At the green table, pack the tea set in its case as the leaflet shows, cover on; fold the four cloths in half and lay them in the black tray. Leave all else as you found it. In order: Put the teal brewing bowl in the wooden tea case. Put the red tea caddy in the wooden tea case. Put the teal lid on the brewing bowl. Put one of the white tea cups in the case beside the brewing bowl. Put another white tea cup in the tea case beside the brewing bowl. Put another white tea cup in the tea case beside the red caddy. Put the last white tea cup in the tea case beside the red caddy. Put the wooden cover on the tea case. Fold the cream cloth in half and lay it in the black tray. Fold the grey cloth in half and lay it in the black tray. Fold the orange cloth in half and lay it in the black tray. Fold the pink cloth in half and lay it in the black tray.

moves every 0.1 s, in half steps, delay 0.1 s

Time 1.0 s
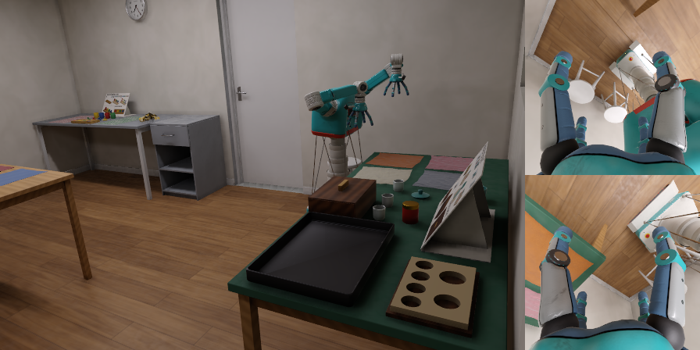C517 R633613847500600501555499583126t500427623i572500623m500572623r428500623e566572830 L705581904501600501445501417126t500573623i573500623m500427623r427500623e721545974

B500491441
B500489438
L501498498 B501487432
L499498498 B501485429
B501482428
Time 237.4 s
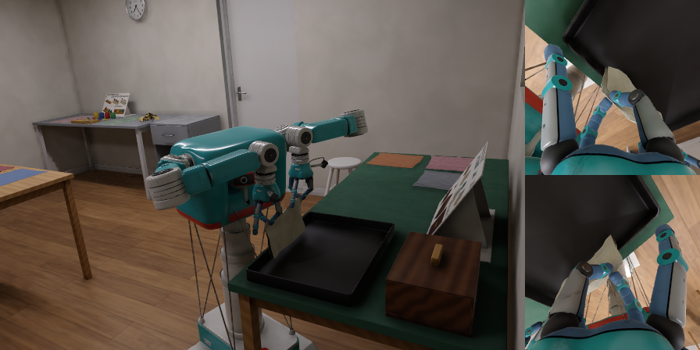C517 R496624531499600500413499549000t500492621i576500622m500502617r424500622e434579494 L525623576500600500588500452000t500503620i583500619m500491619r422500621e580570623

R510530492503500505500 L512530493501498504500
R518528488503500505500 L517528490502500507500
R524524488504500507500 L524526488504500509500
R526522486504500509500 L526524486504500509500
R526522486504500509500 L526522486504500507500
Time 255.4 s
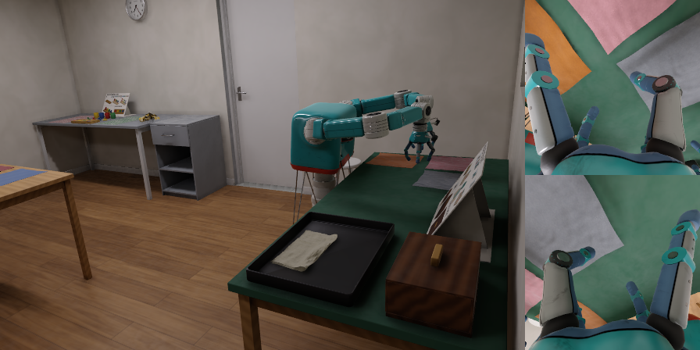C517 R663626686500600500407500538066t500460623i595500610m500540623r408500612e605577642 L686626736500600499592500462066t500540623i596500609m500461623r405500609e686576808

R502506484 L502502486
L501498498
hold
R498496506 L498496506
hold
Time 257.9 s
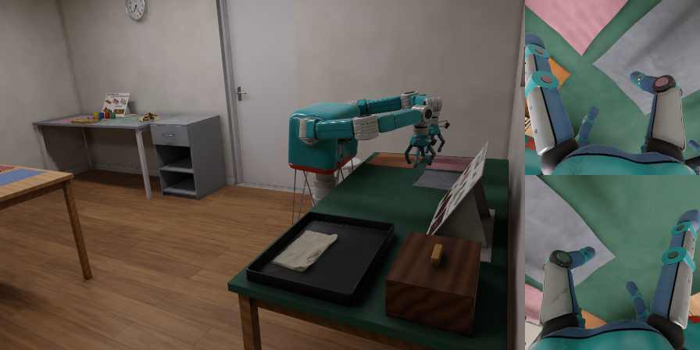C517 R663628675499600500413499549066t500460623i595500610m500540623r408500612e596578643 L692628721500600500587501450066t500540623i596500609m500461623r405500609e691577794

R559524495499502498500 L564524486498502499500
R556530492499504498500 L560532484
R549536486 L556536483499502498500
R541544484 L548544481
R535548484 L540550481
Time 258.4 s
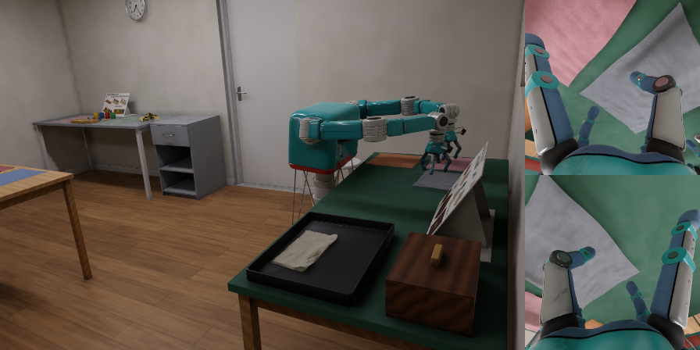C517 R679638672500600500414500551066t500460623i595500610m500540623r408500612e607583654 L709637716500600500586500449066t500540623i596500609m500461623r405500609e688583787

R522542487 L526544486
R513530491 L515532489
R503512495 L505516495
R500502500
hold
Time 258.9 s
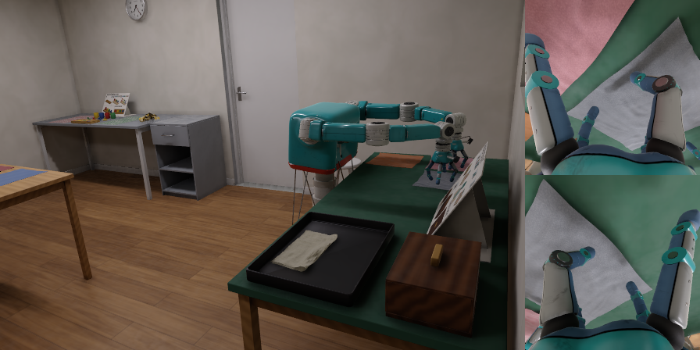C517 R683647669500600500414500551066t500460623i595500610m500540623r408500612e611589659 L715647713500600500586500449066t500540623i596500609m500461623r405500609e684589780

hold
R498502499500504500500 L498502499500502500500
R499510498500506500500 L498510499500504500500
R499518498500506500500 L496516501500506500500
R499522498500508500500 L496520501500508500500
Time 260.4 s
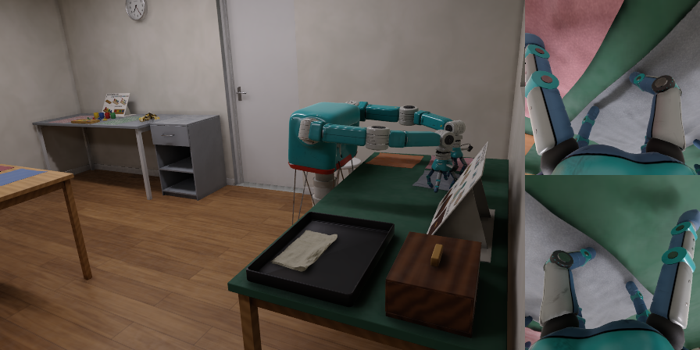C517 R684655669500600500418500557063t500462623i595500610m500539623r408500612e612593660 L714655713500600500582500443063t500538623i596500609m500461623r405500609e683594779

R500502500t500505500 L500502500t500495500m500505500
Rt500505500m500495500 Lt500494500
Rt500505500m500500501 Lt500494500m500501500
Rt500506500 Lt500494500
Rt500506500 Lt500494500
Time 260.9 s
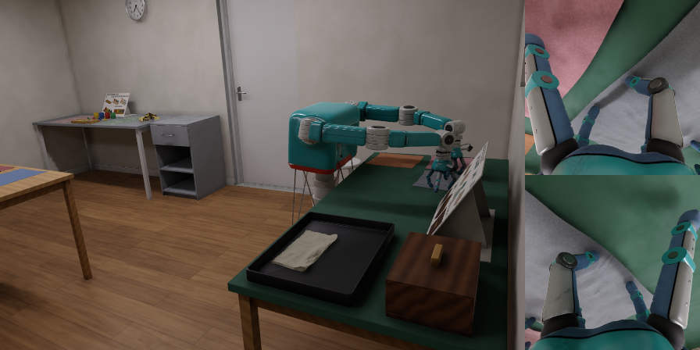C517 R684655669500600500418500557058t500468624i595500610m500539623r408500612e612593660 L714655713500600500582500443057t500532624i596500609m500461623r405500609e683594778

Rt500506500 Lt500493499m500501500
Rt500506500m500499500 Lt500497499
Rt500507499 Lt500485494i498500502m500521494r501500500
Rt500507499m500499500 Lt500474487i495500504m500539484r503500502
Rt500514494i500500499m500480495r497500497 Lt500469480i495500504m500547472r505500504
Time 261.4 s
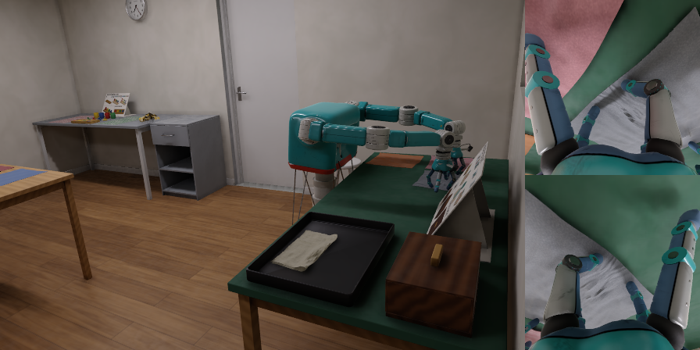C517 R684655669500600500418500557052t500474624i595500610m500540623r408500612e612593660 L714656713500600500582500443038t500521621i595500609m500469621r406500611e683594778

Rt500525486i498500502m500462484r499500499 Lt500477485i495500504m500534478r505500504
Rt500530479i495500504m500451472r502500502 Lt500487495i495500504m500517492r504500503
Rt500523484i495500504m500464477r504500503 Lt500514513i505500496m500485514r492500493
Rt500484510i504500496m500515510r494500495 Lt500511510m500487512
Rt500494506i504500497m500499504r495500496 Lt500502507m500490509
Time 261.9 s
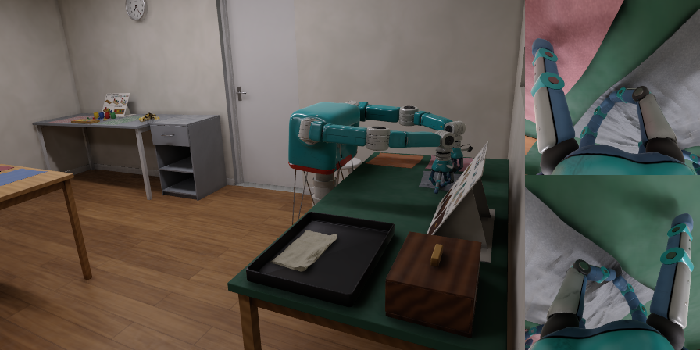C517 R684656669500600500418500557001t500496615i590500614m500510614r410500614e612594660 L714656713500600500582500443009t500510621i593500611m500488620r410500614e683594779

Rt500508496i501500499m500482491r498500498 Lt500493502m500499503
Rt500524483i495500504m500467474r504500503 Lt500491501m500502501
Rt500523485m500471476r505500504 Lt500495500m500504501
Rt500505501i503500498m500499501r497500498 Lm500505500
Rt500515493i501500499m500483490r500500499 Lm500505500
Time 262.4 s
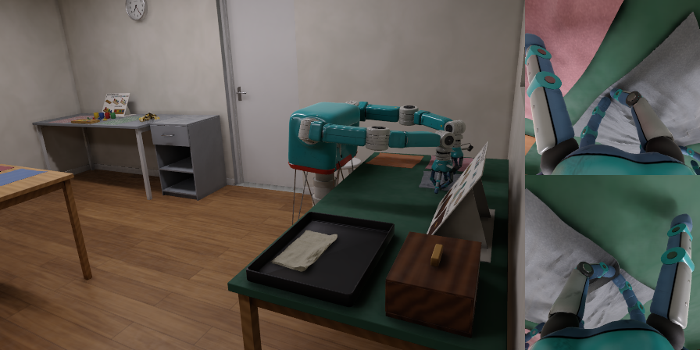C517 R684656669500600500418500557000t500496618i589500614m500508617r410500614e612594660 L715655713501600500582499443004t500505624i596500609m500487623r408500612e683593779

Rt500525481i499500501m500470473r501500501 Lm500506500
Rt500526479i495500504m500468471r505500504 Lm500506500
Ri495500504m500467470r506500504 Lm500506500
Lm500508501
Rt500524478i497500502m500466468r504500502 Lt500489493m500516491r497500497
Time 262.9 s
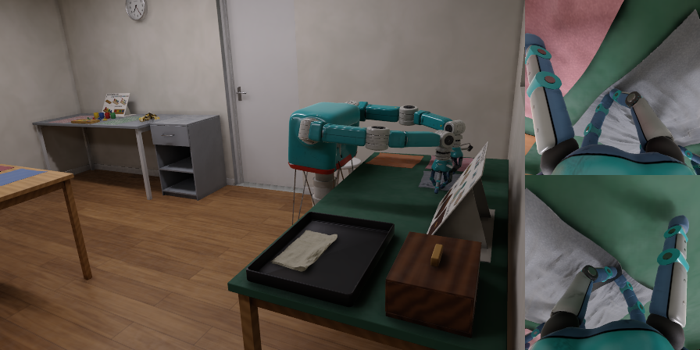C517 R684656669500600500418500557000t500500620i587500616m500511620r415500617e612594660 L714655713500600500582500443000t500504624i596500609m500494625r407500612e683593779

Rr506500503 Lt500476483i498500502m500531473r499500499
Rr506500503 Lt500467471i495500504m500540452r502500502
Ri499500501r506500503 Lt500469471i493500505m500541451r504500503
Ri498500501r506500503 Lt500471473i494500504m500542452r504500503
Ri499500501 Li495500504r504500503
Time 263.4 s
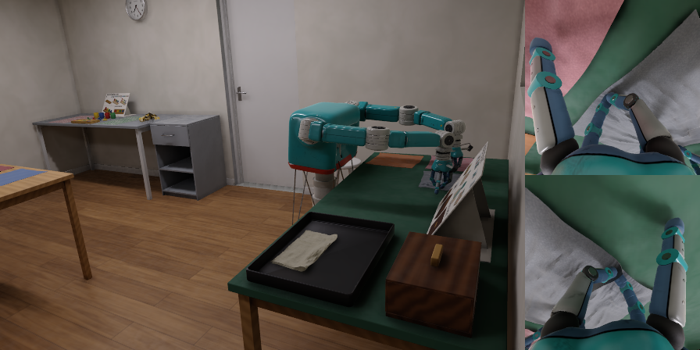C517 R684656669500600500418500557000t500500620i585500618m500511620r421500620e612594660 L714655713500600500582500443000t500497620i590500614m500493625r411500615e683593779

Lt500474476i494500504r504500503
Ri502500498
Li495500503r502500501
Li495500503
Li495500503
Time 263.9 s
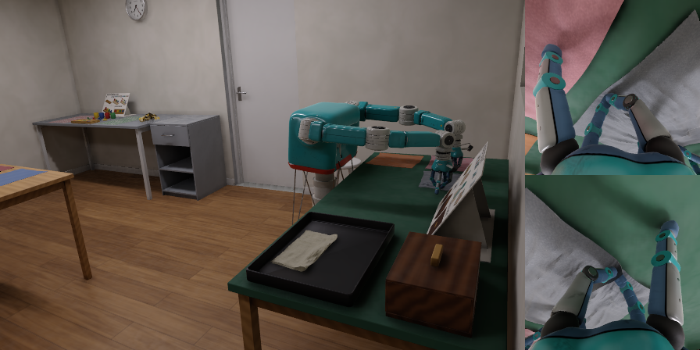C517 R684656669500600500418500557000t500500620i581500620m500511620r424500622e612594660 L714655713500600500582500443000t500497620i582500619m500493625r417500619e683593779

hold
Lr497500498
Lt500476477i499500500m500542454r498500499
R499494502 L498500501t500491490i505500497m500528474r496500498
R499488502 L498494501t500515501i513500492m500500493r491500494
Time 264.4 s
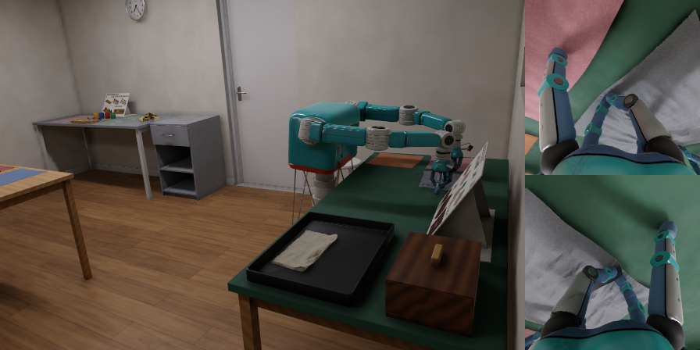C517 R684656669500600500418500557000t500500620i580500620m500511620r424500622e612594660 L714655713500600500582500443000t500497620i578500621m500493625r419500620e683593779

R499480502 L498486501t500541504i515500490m500468499r488500491
R497476503 L498478501t500536503i513500490m500465500
R497480503 L498480501t500529501i507500494m500469502
R498488501 L499486502i503500497
R500492500 L499492502i503500497r496500497
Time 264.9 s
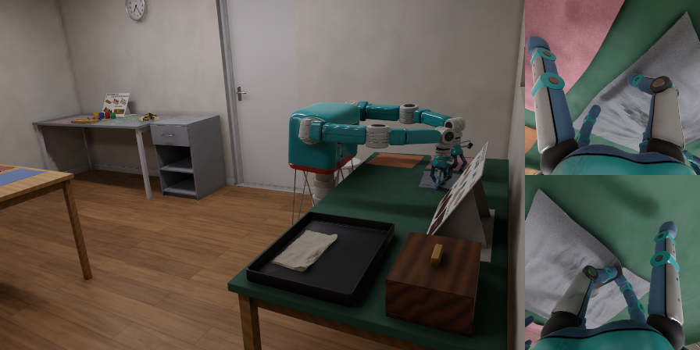C517 R684652669500600500418500557000t500500620i580500620m500511620r425500622e612591660 L714652713500600500582500443066t500540623i594500611m500461623r409500613e684591779

Li503500497
Li502500498
R498498501 Lr497500497
hold
Li504500496r498500498
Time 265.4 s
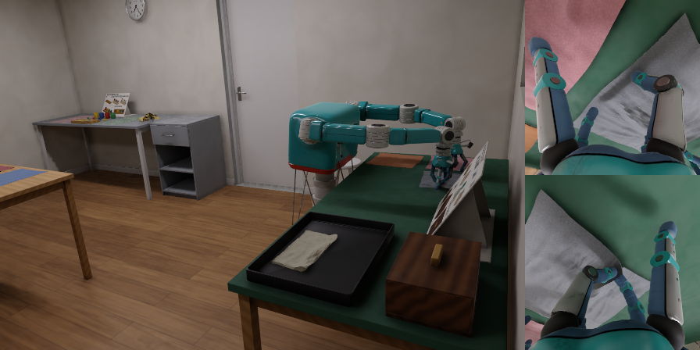C517 R684651669500600500418500557000t500500620i580500620m500511620r425500622e612591660 L714651713500600500582500443070t500542623i592500612m500459623r406500610e684591779

L498498499
L497502497
L495506497
L494514498500498500500
L496518499
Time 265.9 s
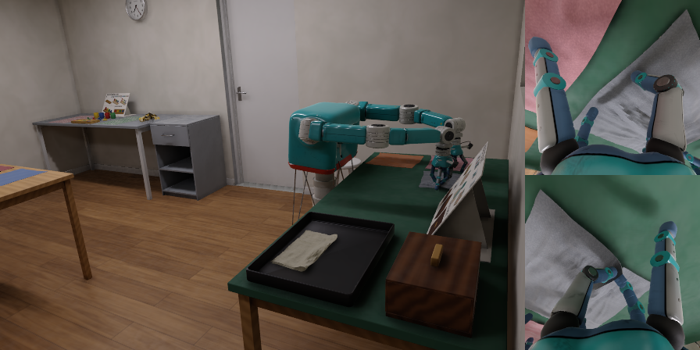C517 R684651669500600500418500557000t500500620i580500620m500511620r425500622e612591660 L714653713500600500582500443070t500542623i592500612m500458623r404500609e683593779

L498514499
L498508499
L498504501
hold
hold
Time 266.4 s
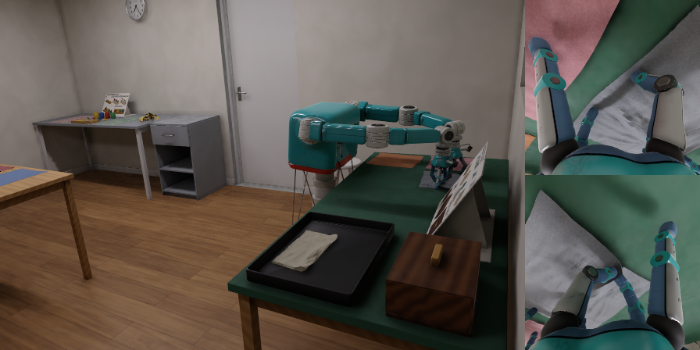C517 R684651669500600500418500557000t500500620i580500620m500511620r425500622e612591660 L714656712500600500583500444070t500542623i592500612m500459622r404500609e683594778

Lt500495500m500505501
hold
hold
Lt500495500
Lt500495500m500505500
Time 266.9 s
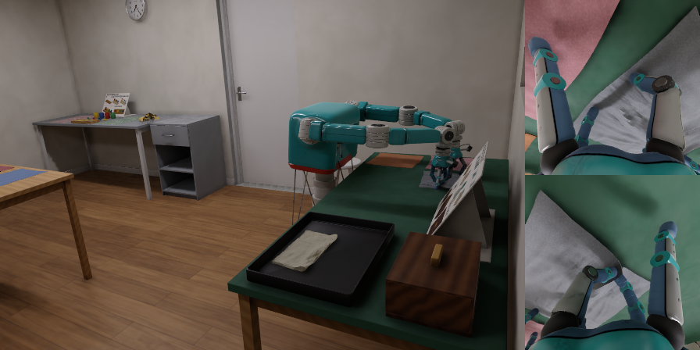C517 R684651669500600500418500557000t500500620i580500620m500511620r425500622e612591660 L713655713500600500583500444066t500538623i592500612m500459623r404500609e683594778

Lt500495500
Lt500495500m500501500
Lt500495500
Lt500494500m500501500
Lm500501500
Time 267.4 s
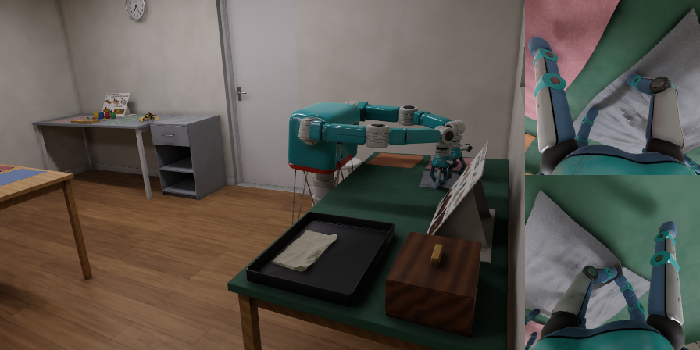C517 R684651669500600500418500557000t500500620i580500620m500511620r425500622e612591660 L714655712500600500583500444063t500535624i592500612m500458623r404500609e683594778

Lt500491497i504500497m500512498
Lt500478491i501500499m500532490r504500503
Lt500468483i498500501m500547477r505500504
Lt500471483i495500504m500543474r505500504
Lt500480490i495500504m500526484r505500504
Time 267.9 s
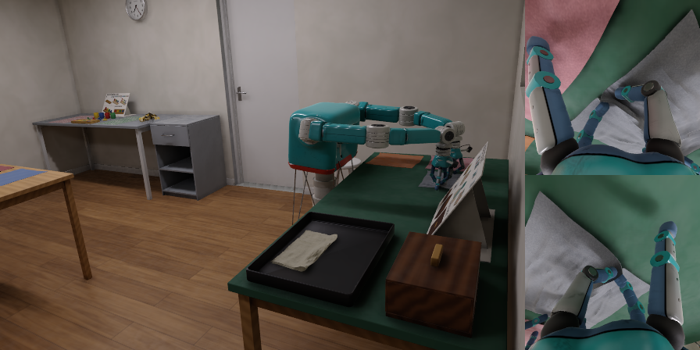C517 R684651669500600500418500557000t500500620i580500620m500511620r425500622e612591660 L714656712500600500583500444003t500508612i592500612m500492611r408500612e683594778

Lt500514510i505500496m500487512r496500497
Lt500502504i502500498m500504504r498500499
Lt500486492i499500500m500520489r503500502
Lt500475484i495500504m500531475
Lt500478487i495500504m500528477r505500504
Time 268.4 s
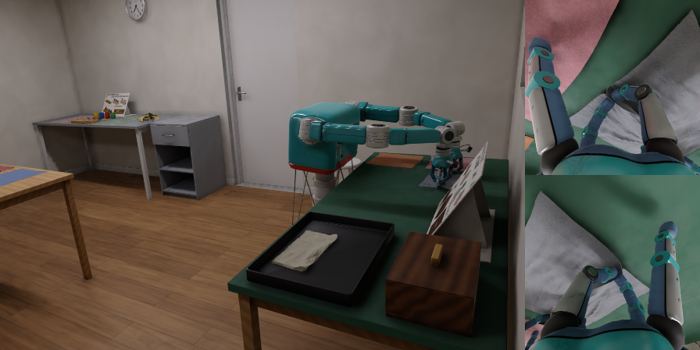C517 R684651669500600500418500557000t500500620i580500620m500511620r425500622e612591660 L714656712500600500583500444000t500507617i590500613m500495616r411500614e683594778

Lt500478486i494500504m500529475r506500504
Lt500478484i494500504m500531473
Lt500476482i495500503m500533470r505500503
Lt500475480i495500503m500534468r505500503
Lm500534467r505500503
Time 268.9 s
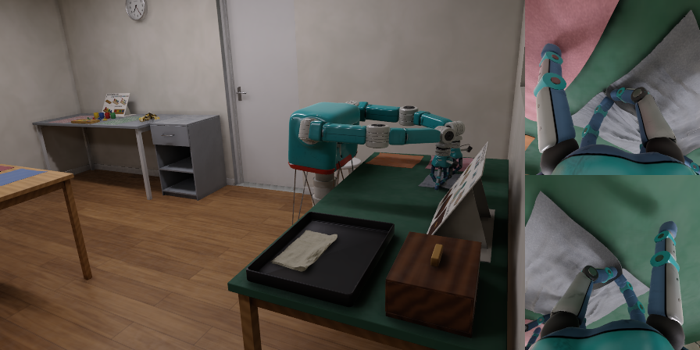C517 R684651669500600500418500557000t500500620i580500620m500511620r425500622e612591660 L713656712500600500583500444000t500505620i583500619m500493620r417500618e683594778

Li496500502m500535466
R500494500 L500498500t500476479m500535465
R500484500 L500486500i497500501
R498474501 L498472499i497500501
R498462501 L498454501i497500501
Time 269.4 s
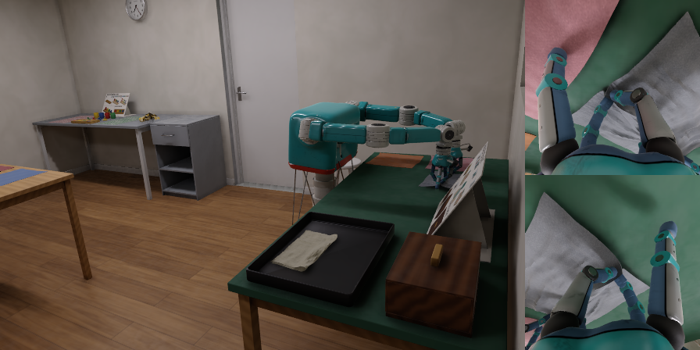C517 R684649669500600500418500557000t500500620i581500620m500511620r425500622e612590660 L714653712500600500583500444000t500505620i577500621m500493620r421500621e683592778

R498454501 L497444503r501500500
R498450501 L499440502
R498452501500498500500 L498440501r501500500
R495452503500496500500 L495442503500498500500r502500501
R493452504500494500500 L493442504500496500500r503500501
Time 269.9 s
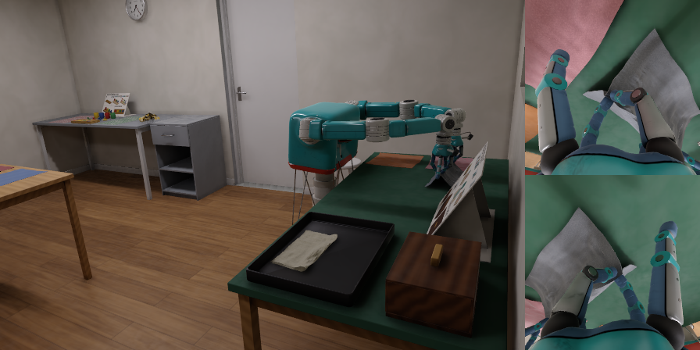C517 R684638669500600500417500556000t500500620i581500620m500511620r425500622e611585659 L713640712500600500583500444000t500505620i576500622m500493620r422500621e684586779

R492452506500494500500 L488442507500494500500
R490452506500494500500 L485444509500494500500
R487454509500494500500 L482446512500494500500
R483456510500494500500 L476450514500494500500
R480458511500494500500 L470454519500492500500
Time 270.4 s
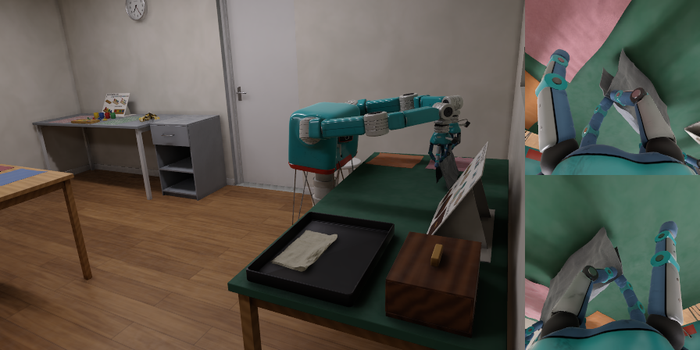C517 R681625671500600500414500551000t500500620i581500620m500511620r425500622e610578658 L710625715500600500586500449000t500505620i576500622m500493620r425500622e685578783

R478460515500492500500 L465458522499492502500
R473464516500492500500 L461464523501492502500
R468468519500494500500 L459468524502492501500
R466472520500494500500 L454474525500494500500
R468474521500494500500 L456478526500494500500
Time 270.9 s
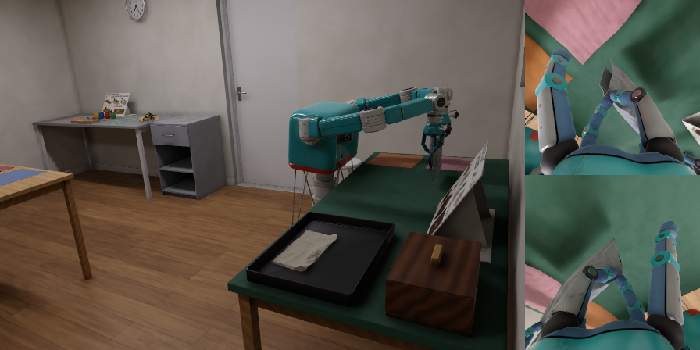C517 R674616675500600500411500545000t500500620i581500620m500511620r425500622e606573654 L700615721500600500589500455000t500505620i576500622m500493620r425500622e688572791

R473480518500494500500 L465484522
R480488511 L475488516500498500500
R490494506 L485494509
hold
hold
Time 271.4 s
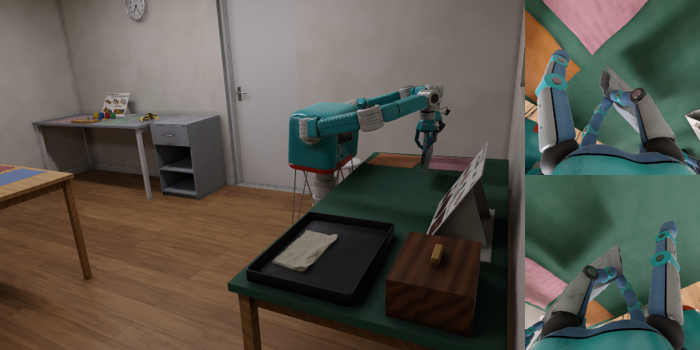C517 R669613678500600500409500542000t500500620i581500620m500511620r425500622e602570651 L693613725500600500591500458000t500505620i576500622m500493620r425500622e690569797

hold
hold
hold
hold
hold
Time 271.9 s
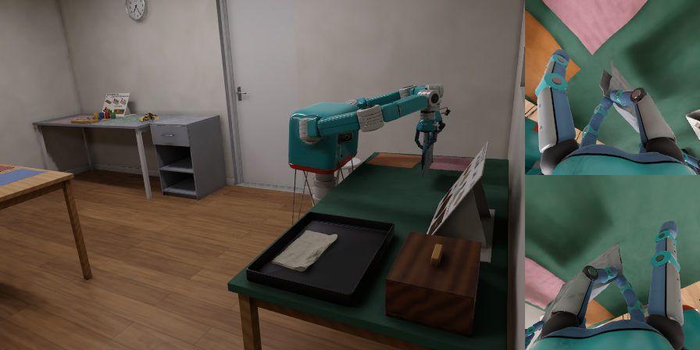C517 R669613678500600500409500542000t500500620i581500620m500511620r425500622e602570651 L693613725500600500591500458000t500505620i576500622m500493620r425500622e690570797

R498496501
hold
hold
hold
hold
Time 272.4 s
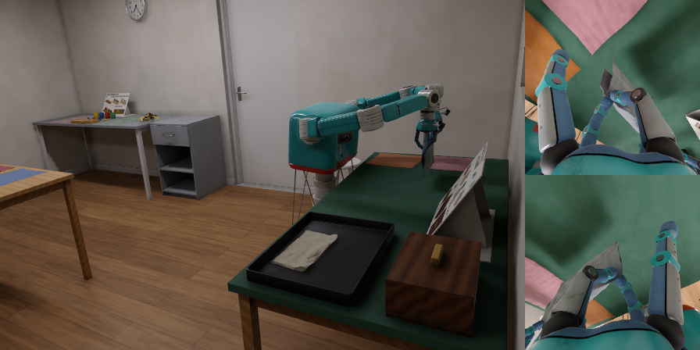C517 R669613678500600500409500542000t500500620i581500620m500511620r425500622e602570651 L693613725500600500591500458000t500505620i576500622m500493620r425500622e690570797

hold
hold
hold
hold
hold
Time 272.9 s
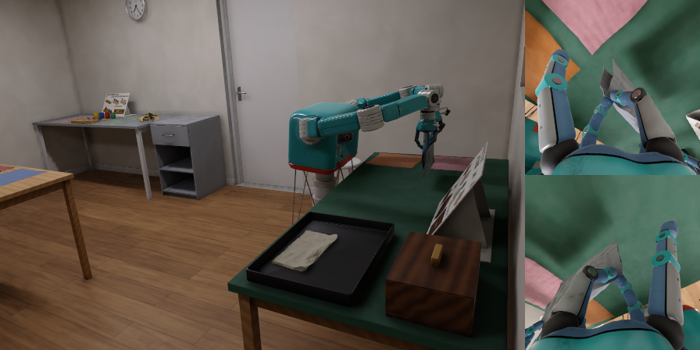C517 R669613678500600500409500542000t500500620i581500620m500511620r425500622e602570651 L693613725500600500591500458000t500505620i576500622m500493620r425500622e690570797

hold
hold
R488486507 L488484507
R478474513 L478472513
R473466516 L473468516
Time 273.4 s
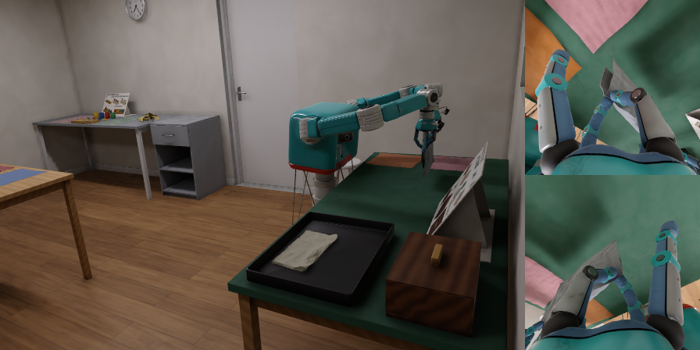C517 R667611679500600500409500542000t500500620i581500620m500511620r425500622e602570651 L692611726500600500591500458000t500505620i576500622m500493620r425500622e690569798

R475470516 L476472514
R485482509 L485482509
L493492502
R498496501
hold
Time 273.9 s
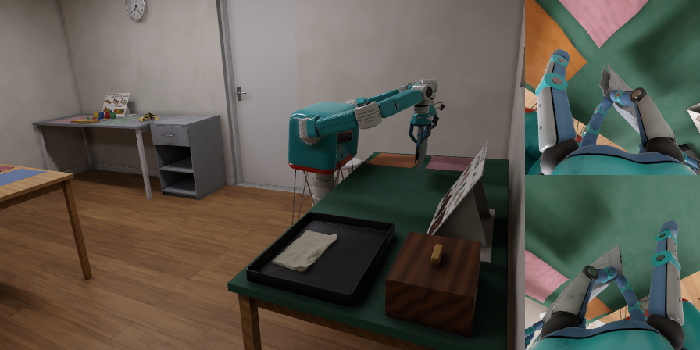C517 R664607681500600500409500542000t500500620i582500620m500511620r425500622e599567649 L688607728500600500591500458000t500505620i576500622m500493620r425500622e690566800

hold
hold
hold
hold
B497500500
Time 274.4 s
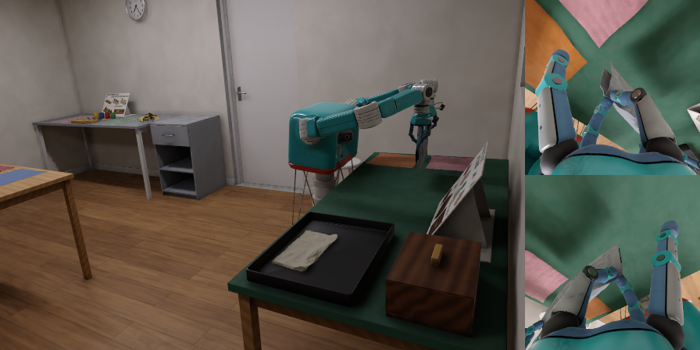C517 R663606681500600500409500542000t500500620i582500620m500511620r425500622e599567649 L688607728500600500591500458000t500505620i576500622m500493620r425500622e690566800

B486500500
B472500500
B463500500
B462500500
B471500500
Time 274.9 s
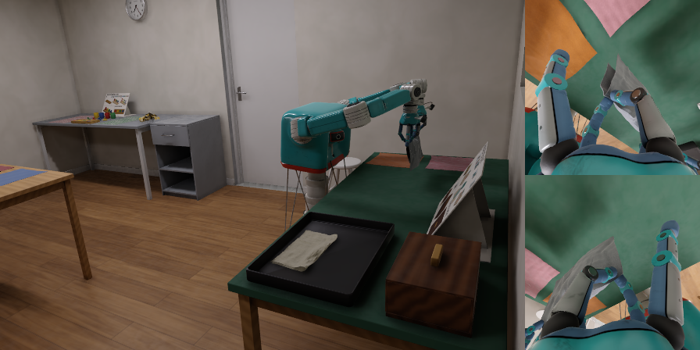C517 R652606688500600500409500542000t500500620i582500620m500511620r425500622e590567655 L676606735500600500591499458000t500505620i576500622m500493620r425500622e681566805

B485500500
B495500497
B499500492
B499500484
B499500477
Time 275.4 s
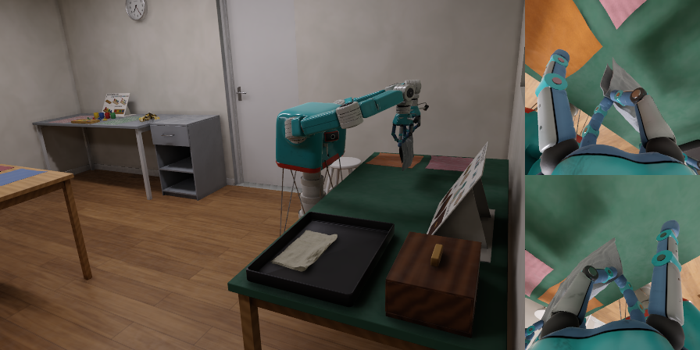C517 R646607689500600500410500544000t500500620i582500619m500511620r425500622e581567659 L671607735500600500590500456000t500505620i576500622m500493620r425500622e675566807

R496496501 B500499471
B500498465
L499498498 B499497460
B499495455
B499493451
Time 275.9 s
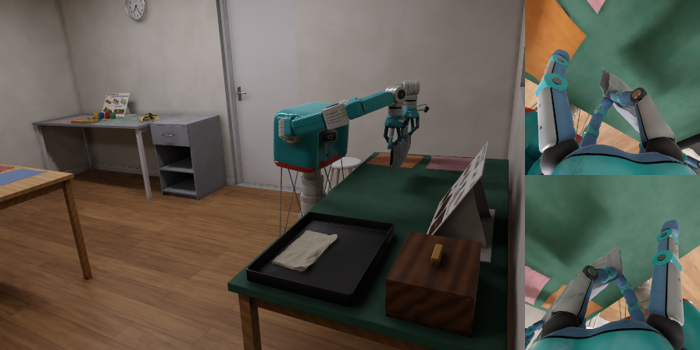C517 R632606679500600500417500556000t500500620i582500619m500511620r425500622e564567658 L664606721500600500583500444000t500505620i576500622m500493620r425500622e678566792

R499498498 B498491446
B498489441
B498487433
L498498499 B499485431
B499482426
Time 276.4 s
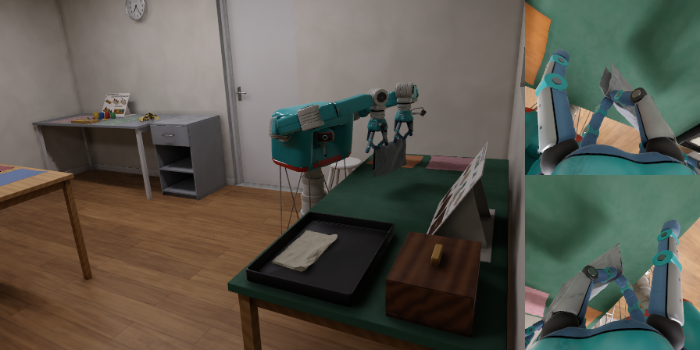C517 R612606668500600500430500571000t500500620i582500619m500511620r425500622e544567660 L651606703500600500570500429000t500505620i576500622m500493620r425500622e679566772

R498498499 B500480422
B501477418
L496498499 B502474420
B502471424
B501468428
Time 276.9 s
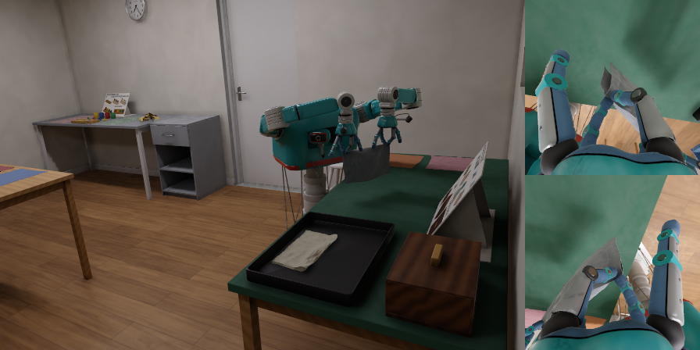C517 R576607658500600500456500590000t500500620i583500619m500511620r425500622e510567671 L624606679500600500544500410000t500505620i576500622m500493620r425500622e672566737

B501465431
Rm500465468 B501462424
B501459425
B500456435
B500452441
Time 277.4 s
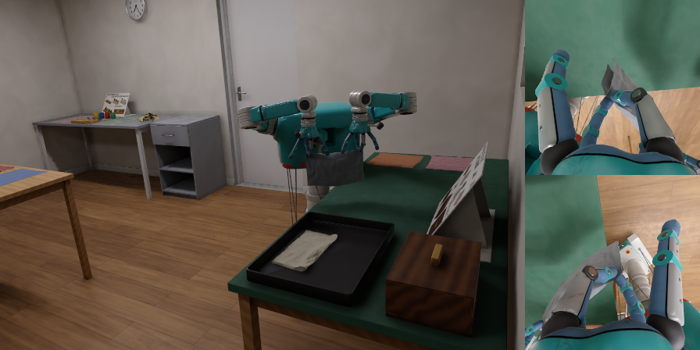C517 R538607657500600500487500599000t500500620i583500619m500511620r425500622e480567692 L590606662500600500513500401000t500505620i576500622m500493620r425500622e655566702

B499449441
B499446444
B499443447
R500496500 B499440453
B499437458
